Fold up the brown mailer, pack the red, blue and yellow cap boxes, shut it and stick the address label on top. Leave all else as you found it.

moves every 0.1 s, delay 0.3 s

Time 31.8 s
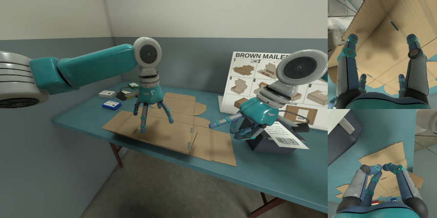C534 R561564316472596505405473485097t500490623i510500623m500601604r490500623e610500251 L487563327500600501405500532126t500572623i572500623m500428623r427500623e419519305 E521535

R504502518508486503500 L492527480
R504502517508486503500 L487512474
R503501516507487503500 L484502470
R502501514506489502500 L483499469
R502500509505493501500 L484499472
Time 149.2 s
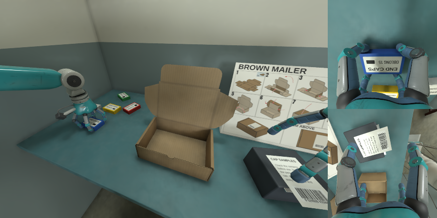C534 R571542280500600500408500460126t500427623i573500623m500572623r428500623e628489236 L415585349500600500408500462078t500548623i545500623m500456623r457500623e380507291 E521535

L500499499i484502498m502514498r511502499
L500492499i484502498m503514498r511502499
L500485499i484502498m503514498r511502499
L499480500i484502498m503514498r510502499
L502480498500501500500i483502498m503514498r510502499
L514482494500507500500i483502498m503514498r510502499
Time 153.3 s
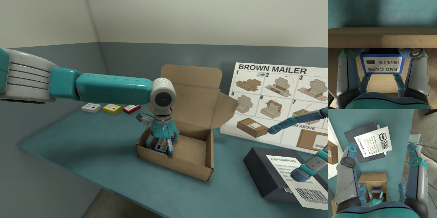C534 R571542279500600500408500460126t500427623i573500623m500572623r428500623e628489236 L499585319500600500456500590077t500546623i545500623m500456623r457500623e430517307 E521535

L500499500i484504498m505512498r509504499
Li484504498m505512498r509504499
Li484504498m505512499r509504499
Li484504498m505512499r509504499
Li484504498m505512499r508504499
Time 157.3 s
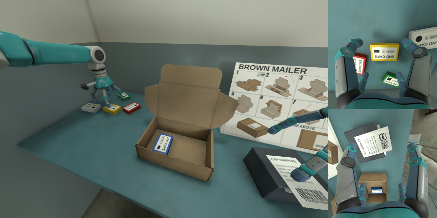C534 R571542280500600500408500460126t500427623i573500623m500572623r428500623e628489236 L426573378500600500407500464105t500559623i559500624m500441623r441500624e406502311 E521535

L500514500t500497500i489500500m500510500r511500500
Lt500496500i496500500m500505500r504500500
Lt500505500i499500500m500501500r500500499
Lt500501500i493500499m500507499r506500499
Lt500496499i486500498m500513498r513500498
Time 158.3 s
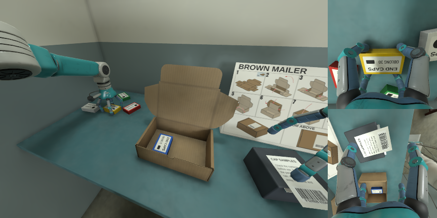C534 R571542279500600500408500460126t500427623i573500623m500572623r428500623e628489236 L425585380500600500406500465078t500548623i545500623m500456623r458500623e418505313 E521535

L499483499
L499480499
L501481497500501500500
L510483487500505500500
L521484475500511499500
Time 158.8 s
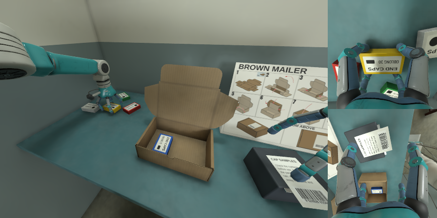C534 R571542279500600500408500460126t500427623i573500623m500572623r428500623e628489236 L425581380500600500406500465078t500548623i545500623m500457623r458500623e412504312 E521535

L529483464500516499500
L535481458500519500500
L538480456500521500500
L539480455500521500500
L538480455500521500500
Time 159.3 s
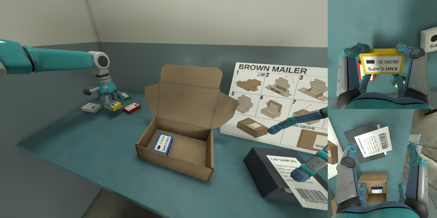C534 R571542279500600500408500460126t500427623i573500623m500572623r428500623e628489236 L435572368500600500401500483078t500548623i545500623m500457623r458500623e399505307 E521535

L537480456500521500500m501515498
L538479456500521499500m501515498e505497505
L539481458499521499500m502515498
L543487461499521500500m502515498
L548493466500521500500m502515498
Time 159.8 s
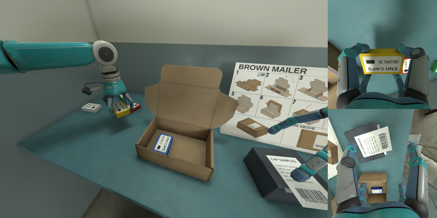C534 R571542279500600500408500460126t500427623i573500623m500572623r428500623e628489236 L459561342500600501404500527078t500548623i545500623m500457623r458500623e397504306 E521535

L552499472500521500500m502515498
L555504476500521500500m502515498
L556506478500520500500m502515498
L555506478500520500500m502515498
L555506478500520500500m502515498
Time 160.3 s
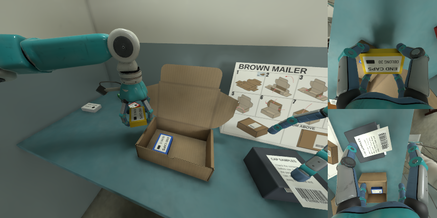C534 R571542279500600500408500460126t500427623i573500623m500572623r428500623e628489236 L483558326500600500420500559078t500548623i545500623m500457623r458500623e416508311 E521535

L554506478500520499500m502515498
L547505480500517499500m502515498
L536503485501513500500m503515498
L519501492501508500500m503515498
L506499497m503515498
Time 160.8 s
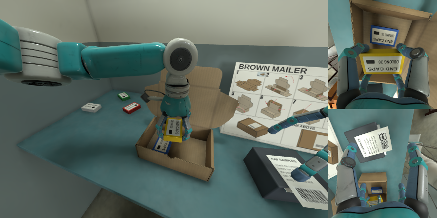C534 R571542279500600500408500460126t500427623i573500623m500572623r428500623e628488236 L514563314500600500448500585078t500548623i545500623m500457623r458500623e444509311 E521535

L500499499500500499500m503515498
Lm503515498
L499500499m503515498r512500499
L500508499m503515498
L500518500m503515498
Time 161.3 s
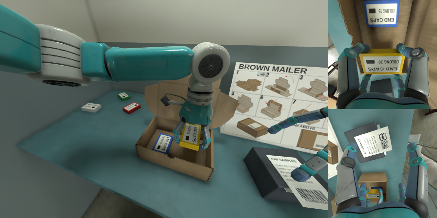C534 R571542279500600500408500460126t500427623i573500623m500572623r428500623e628489236 L521564312500600500456500590078t500548623i545500623m500457623r458500623e450509311 E521535

L500529500m503515498
L500535499m503515498
L500532499m503515498r511500498
L500525499m503515498
L500515500m503515498
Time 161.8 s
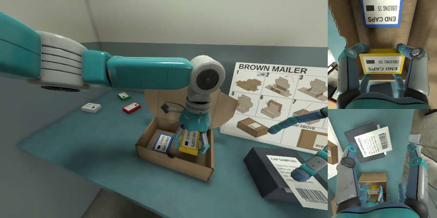C534 R571542279500600500408500460126t500427623i573500623m500572623r428500623e628489236 L521574312500600500456500590078t500548623i545500623m500457623r458500623e450514307 E521535

L500507499m503515498
L500502499m503515498
Lm503515498
L499499500m503515498
Lm504515498
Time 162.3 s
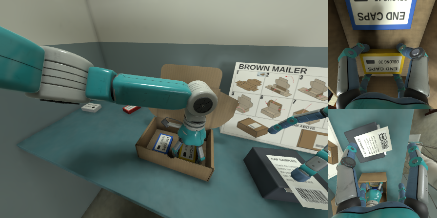C534 R571542279500600500408500460126t500427623i573500623m500572623r428500623e628489236 L521585312500600500456500590078t500548623i545500623m500457623r458500623e451516305 E521535

Lt500495500i487500499m503511499r508500499
Lt500498500i496500500m501504500r503500500
L500498500t500501500i501500500m500499500r499500500
L500497500t500502500i502500500m500498500r498500500
L500494499t500503500i503500500m500497500r497500500
L499479499t500504500i504500500m500496500r496500500
L499463499t500514500i513500500m500485500r483500500
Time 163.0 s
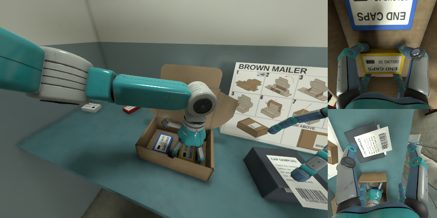C534 R571542279500600500408500460126t500427623i573500623m500572623r428500623e628489236 L521584312500600500456500590082t500550623i547500623m500454623r456500623e451516305 E521535

L499456499t500510500
L497459500500499500500t500505500
L484473504500494500500m500497499r496500499
L467487510500489500500i501500500m500499500
L452494514499485500500
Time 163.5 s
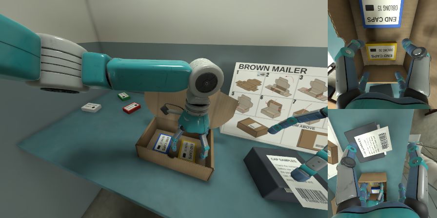C534 R571542279500600500408500460126t500427623i573500623m500572623r428500623e628489236 L521567312501600501456500590108t500562624i560500623m500440623r440500624e449510310 E521535

L444493517499483500500t500500499
L441492518500482500500
L442492518500481500500
L442493518499481501500
L442493519499481501500
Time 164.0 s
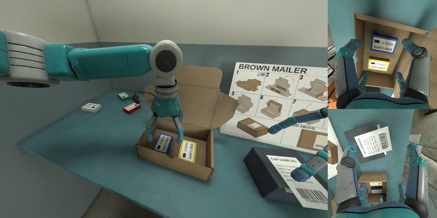C534 R571542279500600500408500460126t500427623i573500623m500572623r428500623e628489236 L492562321501600501430500571108t500561623i561500623m500439623r439500623e423510312 E521535

L442493521500481500500
L446495525500480500500
L461501537500480500500
L476507551500480500500
L487511559500480500500
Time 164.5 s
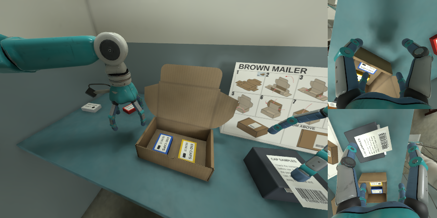C534 R571542279500600500408500460126t500427623i573500623m500572623r428500623e629489236 L461559334500600500408500540108t500561623i561500623m500439623r439500623e396503306 E521535

L494512559500481500500
L496512557500482500500
L496511555501483501500
L497510549501485501500
L498509541501487500500
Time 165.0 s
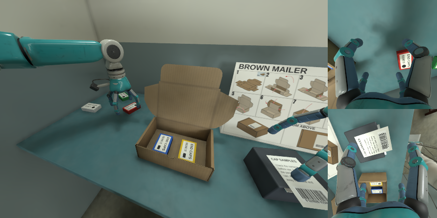C534 R571542279500600500408500460126t500427623i573500623m500572623r428500623e628489236 L455565362501600499400501507108t500561623i561500623m500439623r439500623e405503311 E521535

L499505525501492500500
hold
hold
hold
L499517503t500497500i498500500m500502500r503500500
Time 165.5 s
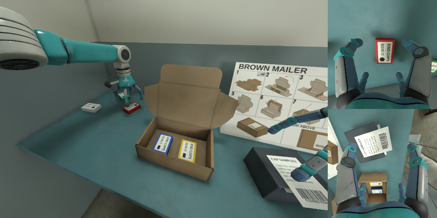C534 R571542279500600500408500460126t500427623i573500623m500572623r428500623e628488236 L453569380500600500401500488108t500561623i561500623m500439623r439500623e422501316 E521535

L499534507500501500500t500489500i490500500m500510500r512500500
L500535505t500488500i489500500m500511500r513500500
L500527501t500491500i489500500m500511500r513500500
L499515498501500501500t500495500i489500500m500511500r506500500
Lt500497500i495500500m500505500r505500500
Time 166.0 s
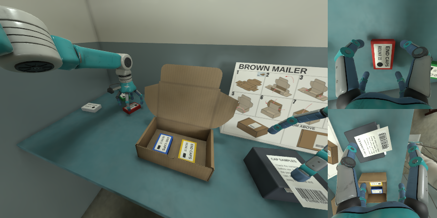C534 R571542279500600500408500460126t500427623i573500623m500572623r428500623e628488236 L453582382501600500401501489089t500550623i552500623m500448623r450500623e435502316 E521535

L497500499t500495500i495500500m500499500r501500500
L497499499500500500500t500504501m500504500r505500500
L499499499t500500501i490500499m500512499r511500499e501499500
Lt500495500i484500498m500518498r517500498e504499500
Lt500492499i485500498r517500498
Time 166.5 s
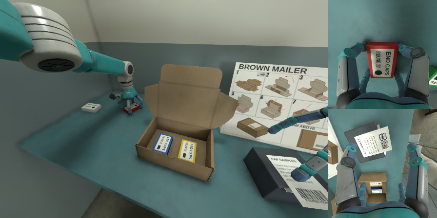C534 R571542279500600500408500460126t500427623i573500623m500572623r428500623e628489236 L453585381500600500401500490082t500547623i546500623m500452623r454500623e442502316 E521535

Li488500498
hold
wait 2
L500491500
L500483500
L498480500
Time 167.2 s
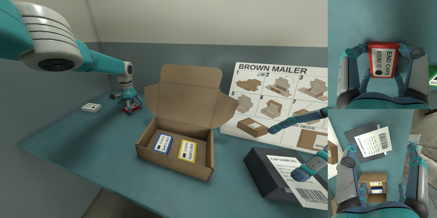C534 R571542279500600500408500460126t500427623i573500623m500572623r428500623e628489236 L453585381500600500401500490079t500548623i542500623m500455623r456500623e443501316 E521535

L500481497
L504484487500504499500
L506488476500508500500
L507488467500511500500
L511485459500514500500m499515498
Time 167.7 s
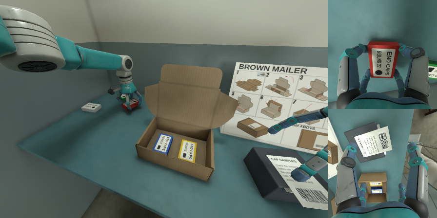C534 R571542279500600500408500460126t500427623i573500623m500572623r428500623e628489236 L453577381500600500400500490079t500548623i542500623m500455623r456500623e426503316 E521535

R500499499 L514483452500517499500m499515498
L514482448499518499500m499515498
L514481446499519500500m498515498
L515481446500519500500m498515498e483503491
L516481445500519500500i488501498m498515498
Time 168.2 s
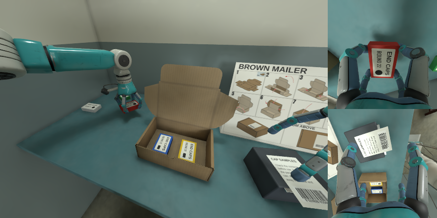C534 R571542279500600500408500460126t500427623i573500623m500572623r428500623e628489236 L459570360500600501401500516079t500548623i542500623m500455623r456500623e406505310 E521535

L515481446500519500500i488501498m498515498
L517482448499519500500i488501498m498515498r516501497
L526486452499520500500i488501498m498515498r516501497
L537491462500521500500m498515498r516501498
L548500477500521500500i488501498m498515498r516501498
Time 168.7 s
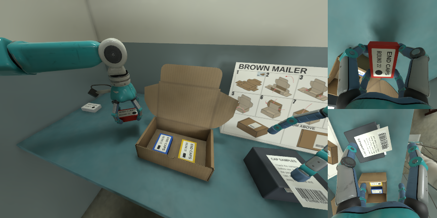C534 R571542279500600500408500460126t500427623i573500623m500572623r428500623e628489236 L467560330500600501413499550079t500548623i542500623m500455623r456500623e400506306 E521535

L555507490499520500500i488501498m498515498r516501498
L557509495499519500500m497515498r516501498
L555508495500518499500m497515498r516501498
L546507496501515499500m497515498r516501498
L534505497501511500500i488501498m497515498r516501497
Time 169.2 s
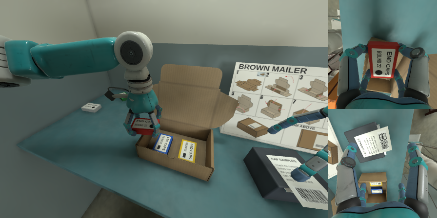C534 R571542279500600500408500460126t500427623i573500623m500572623r428500623e628489236 L495561316499600500441500581079t500548623i542500623m500455623r456500623e424510312 E521535

L518501498500506500500i488501498m497515498r516501497
Li488501499m497515498r516501498
Li488501498m497515498r516501498
Li489501498m497515498r516501498
L500503499i488501498m497515498r516501498
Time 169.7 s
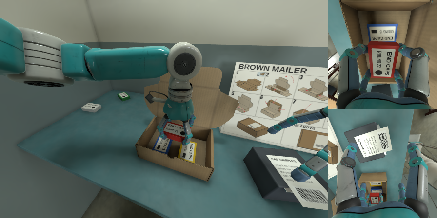C534 R571542279500600500408500460126t500427623i573500623m500572623r428500623e628489236 L510564315499600500456500590079t500548623i542500623m500455623r456500623e439509312 E521535

L500516500i489501499m497515498r516501498
L499527500i489501499m497515498r516501498
L500529499i489501498m497515498r516501497
L500526499i489501498m497515498r516501497
L500517499i489501498m497515498r516501497
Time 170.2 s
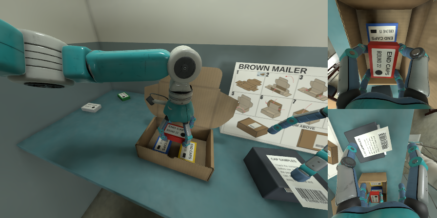C534 R571542279500600500408500460126t500427623i573500623m500572623r428500623e628489236 L510570316500600500456500590079t500548623i542500623m500455623r456500623e439512310 E521535

L499509499i489501499m497515498r516501498
L499503500i489501499m497515498r516501498
Li489501499m497515498r516501498
Li489501499m497514498r516501498
Li489501498m497514498r516501498
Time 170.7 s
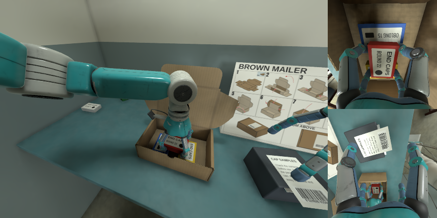C534 R571542279500600500408500460126t500427623i573500623m500572623r428500623e628489236 L510579315500600500456500590079t500548623i542500623m500455623r456500623e440515308 E521535

Lt500496500i493501499m498510499r510501499
Lt500499500i498500500m499502500r502500500
L500499499t500501500i501500500m500499500r499500500
L500498499t500502500i502500500m500498500r498500500
L500494499t500503500i503500500m500497500r497500500
L500482500t500505500i507500500m500494500r494500500
L499470500t500514500i519500500m500485500r484500500
L499467499t500512500i516500500m500486500
L500471499t500506500m500491500r491500500
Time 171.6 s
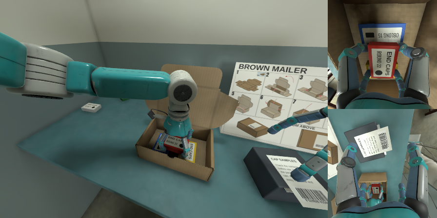C534 R571542279500600500408500460126t500427623i573500623m500572623r428500623e628489236 L510576315500600500456500590088t500552623i547500623m500451623r451500623e440514309 E521535

L500483499
hold
hold
L500499500
R499499503501501502500t500506500i494500500m500495500r506500500 L497495502500499498500t500492500i495500500m500505500r505500500
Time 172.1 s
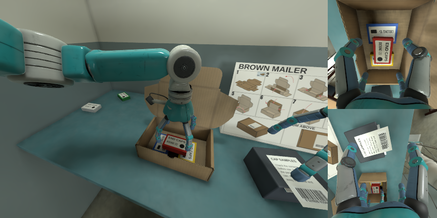C534 R571542279500600500408500460126t500427623i573500623m500572623r428500623e628489236 L510565315500600500456500590111t500562624i562500623m500438624r438500623e439510312 E521535

R499499514502504508500t500512500i488500500m500488500r512500500 L487484509498497494500t500486500i489500500m500511500r512500500
R498499526503506515500t500512500i489500500 L475473517495495489500i488500500m500511500
R497499536504508520500t500509499i490500499m500490499r510500499 L466464524492493485500i489500500m500511500r511500500
R497500542506510523500t500506499i490500499m500490499r510500499 L462458528491492483500i488500500m500511500r512500500
R497500544506510524500t500505500i489500500m500489500r511500500 L461456529492492482500t500498500i488500500m500511500r512500500
R497500544506510524500t500505500i488500500m500488500r512500500 L460456529492492482500t500495500i488500500m500511500r512500500
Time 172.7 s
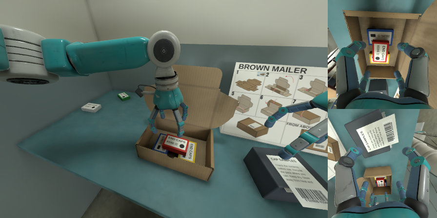C534 R570542293476597506407479469103t500442623i558500623m500558623r442500623e628491234 L499552324519598492450516585084t500548624i549500623m500451624r451500623e422507313 E521535

R497500544506511525500t500506500i488500500m500488500r512500500 L460458530491492481500t500493500i488500500m500512500r512500500
R497501542506510524500t500507500i488500500m500488500r512500500 L462469533490491481500t500491500i488500500m500512500r512500500
R498501535505509519500t500508500i488500500m500488500r512500500 L470497538489492481500t500488500i487500500m500513500r513500500
R498500526504507514500t500509500i488500500m500488500r512500500 L479522541488493481500t500487500i487500500m500513500r513500500
R499500514502503508500t500509500i488500500m500488500r512500500 L486532536490494484500t500487500i494500500m500506500r506500500
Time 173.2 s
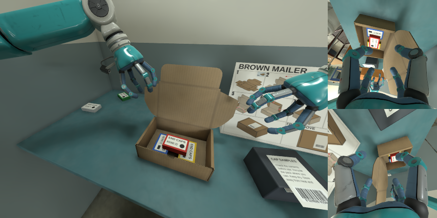C534 R567543315441577522420444481079t500450623i542500623m500542623r458500623e623503235 L480533339550585484448544573062t500541624i533500623m500466624r467500623e396501307 E521535

Rt500512500i488500500m500488500r512500500 L491528526493495489500t500487499i494500499m500507499r506500499
Rt500512500i488500500m500488500r512500500 L496514511t500495498i492500497m500509497r508500497
Rt500512500i495500500m500494500r506500500 L499503502t500499500i498500500m500502500r502500500
Rt500512500i495500500m500495500r505500500 Lt500496499i495500498m500505498r505500498
Rt500507500i498500499m500497499r502500499 Lt500488496i487500494m500514494r513500494
